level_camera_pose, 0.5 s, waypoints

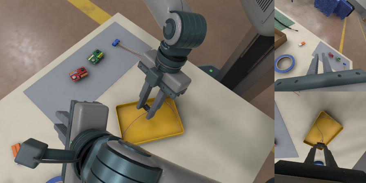R 43 554 220, -25 91 -32, 64 -9 -76, 31. L -147 425 140, -53 69 49, 13 -50 86, 16. Camera 657, 3 89 45, 100 -3 0
R511638305475591468564491424031 L463606285447569549513450586016

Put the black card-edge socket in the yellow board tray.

R516639304472590468576500435000
